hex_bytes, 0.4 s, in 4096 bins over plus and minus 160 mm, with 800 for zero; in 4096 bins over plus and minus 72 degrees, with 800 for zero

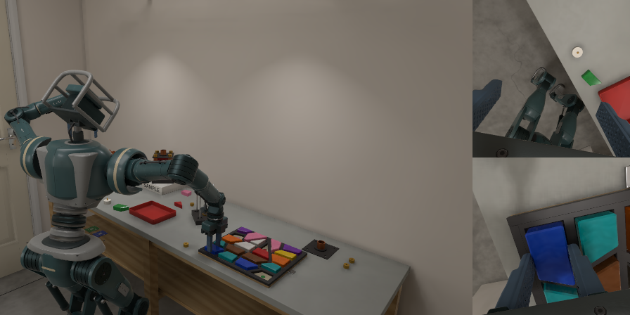R -63 735 1303, -2 100 0, 62 1 78, 39. L -762 390 1761, 1 100 0, 99 -1 14, 110. Base. Camera 764, 1 26 97, 100 -4 0

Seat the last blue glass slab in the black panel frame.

7FF80482E800800800BB9800800800800800800000800800800
